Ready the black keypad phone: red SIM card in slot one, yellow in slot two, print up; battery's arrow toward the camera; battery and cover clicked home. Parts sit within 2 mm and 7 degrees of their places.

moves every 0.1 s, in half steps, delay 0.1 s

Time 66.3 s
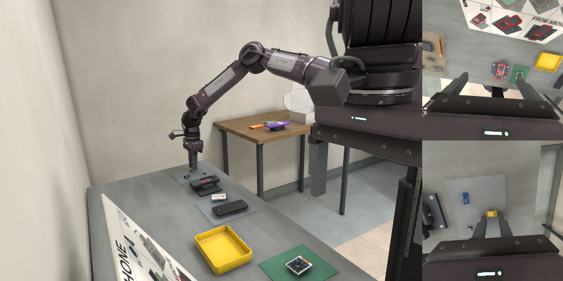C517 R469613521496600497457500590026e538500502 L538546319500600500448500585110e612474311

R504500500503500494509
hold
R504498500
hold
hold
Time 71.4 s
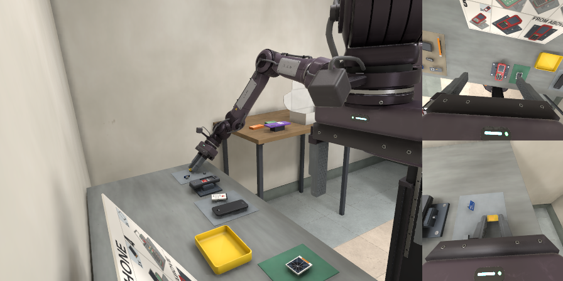C517 R467613520434567468456500590025e555507517 L538546319500600500448500585110e612474311

hold
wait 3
R502496499502500499496
R503494501504500495509
R504492500505500488500
R504492500506500483500
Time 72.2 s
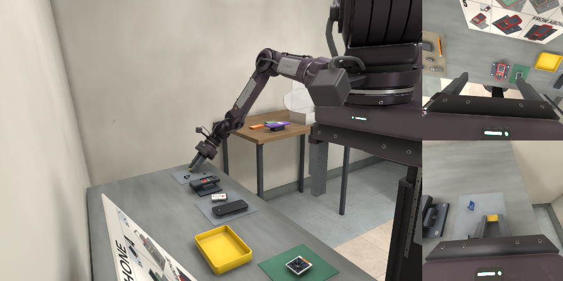C517 R467613520435569469456499590024e555505517 L538546319500600500448500585110e612474311

R505494501511500480500
R505494501514500476500
R505494501513500471500
R505494501514500469500
R505496501516500468500
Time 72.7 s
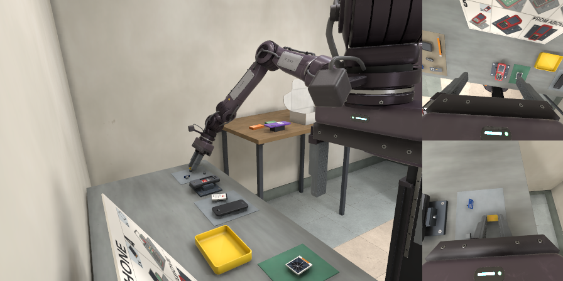C517 R468612521451584476456500590024e554499515 L538546319500600500448500585110e612474311

R507496500517500469500
R508496502517500469500
R508496502514500469500
R508500502513500471500
R508500502513502474500
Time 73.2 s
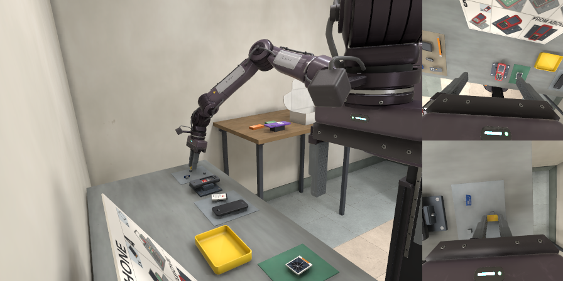C517 R469611521478597490456500590024e547499510 L538546319500600500448500585110e612474311

R507500500512502477500
R506500499509500481500
R506502499506500487500
R506502499503500494500
hold
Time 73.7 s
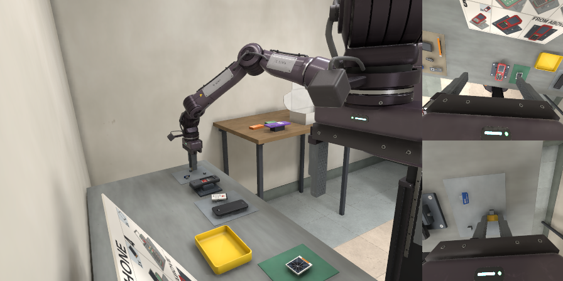C517 R470613522498600499457500590024e536502501 L537546319500600500448500585110e612474311

hold
hold
hold
R501496497502500499500
hold
